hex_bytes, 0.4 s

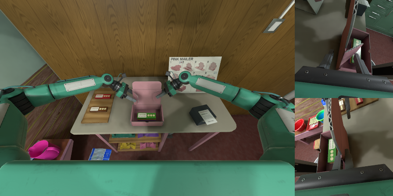R 71 510 442, -76 63 -15, -2 20 98, 7. L -87 519 438, 77 63 -11, 1 -18 -98, 56. Base. Head 0 50. Camera 1507, 0 77 64, 100 0 0

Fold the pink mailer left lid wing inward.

8067FA803800800800FFF8527D780080B7FE816DB1800800800800800
